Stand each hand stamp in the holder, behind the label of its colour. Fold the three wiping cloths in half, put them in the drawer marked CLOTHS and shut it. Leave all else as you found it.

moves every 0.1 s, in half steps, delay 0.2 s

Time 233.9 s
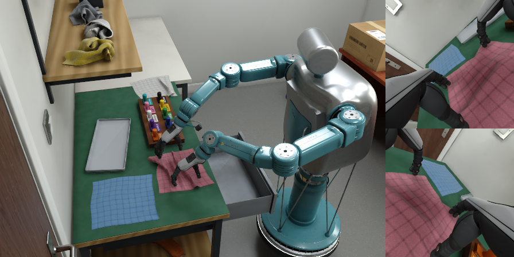C537 R475766556499600500413499451092t515493624i521600625m504600625e544704622 L494766514499600499594501534092t515507625i521400626m504400625e581711484

R500518500 L500518500
R500510500 L500510500
hold
R500502500
hold
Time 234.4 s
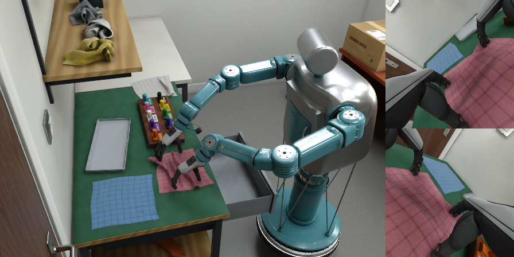C537 R475770556499600500413499450092t515493624i521600625m504600625e544707622 L495770514499600499594501534092t515507625i521400626m504400625e581714485

hold
hold
R500502500 L500504500500498502500
R498508500 L500510502
R498512500498500500500 L500514502
R498512500 L498514502
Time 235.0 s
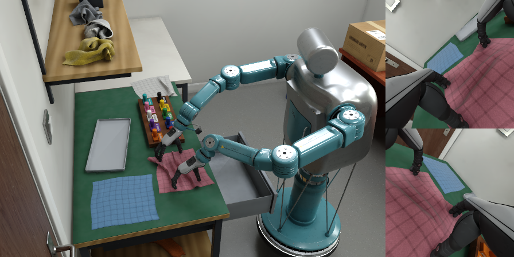C537 R475771556499600500413499450092t515493624i521600625m504600625e544707622 L495770514498600499594502535092t515507625i521400626m504400625e581714485

R500510502 L498514500
R500512500 L500514500500500500500t501499500m500499500
hold
Lt502498500m500498500
R498510500500498500500
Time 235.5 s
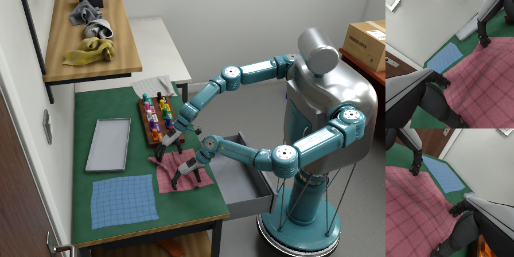C537 R475771556499600499413498450092t515493624i521600625m504600625e544708621 L494771514498600499594502535093t514508624i521400626m504401625e581715485

L500512500t502497500
Rt500501500 Lt502497501
R500512500
Lt503496502m501498501
hold
hold
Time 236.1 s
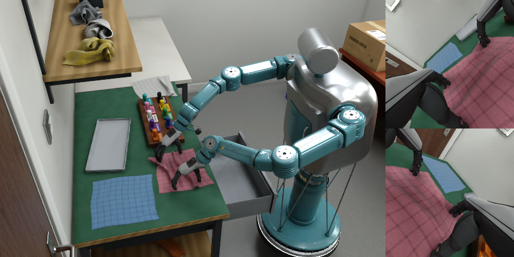C537 R475771556499600499414498450093t515493624i521600625m504600625e544708621 L495771514498600499594502535093t514508624i521400626m504400625e581715485

hold
Rt500504501i500499500m501499501 L498512500m500499500
Rt500507502i500497501m501498501 Lt501498501i500501500
Rt500515502i500492501m500495500 Lt501482503i499511502m500505500
R498510500t500523502i499487502m500492500 Lt501467502i499520502m500511500
Rt500523502 Lt502456501i499526502m500514500
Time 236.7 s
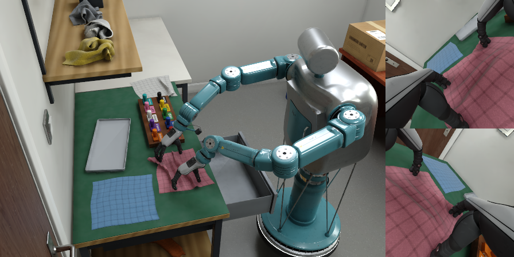C537 R475771556499600499414498450091t515493624i521598626m504600625e544708621 L494771514498600499594502535092t514507624i521401626m504400625e581715485

Rt501522501i500491501m500494500 L498512498t503456498i500523500m500513500
Rt501519500i500494500m500496500 Lt504462494i500518498m500509499
Rm500497500 L496514494t505463486i500519492m500516497
Rt501517499i500495499m500497500 Lt504474489i500512494m500515498
R496512500t501517499i500495499m500497500 L498508498t501494495i500504497m500508499
